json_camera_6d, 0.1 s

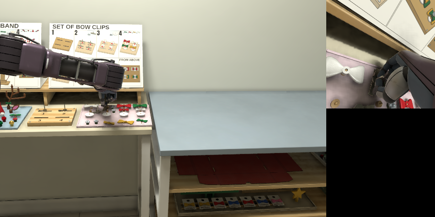R -255 -11 1467, -3 92 38, 33 -35 88, 0, tips 14 30 91, 16 44 92, 5 36 62, -8 34 55, -18 33 50. Base. Camera 578, 3 -92 -38
{"arm": {"position": [-0.255, -0.011, 1.467], "rotation": [-0.943, -0.153, 0.294, 0.330, -0.348, 0.877], "gripper": 0.000, "thumb": [0.014, 0.030, 0.091], "index": [0.016, 0.044, 0.092], "middle": [0.005, 0.036, 0.062], "ring": [-0.008, 0.034, 0.055], "little": [-0.018, 0.033, 0.050]}, "base": [0.000, 0.000, 0.000]}

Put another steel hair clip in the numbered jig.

{"arm": {"position": [-0.255, -0.018, 1.465], "rotation": [-0.943, -0.153, 0.294, 0.330, -0.348, 0.877], "gripper": 0.000, "thumb": [0.015, 0.030, 0.090], "index": [0.016, 0.043, 0.091], "middle": [0.005, 0.036, 0.061], "ring": [-0.008, 0.034, 0.054], "little": [-0.018, 0.033, 0.049]}, "base": [0.000, 0.000, 0.000]}
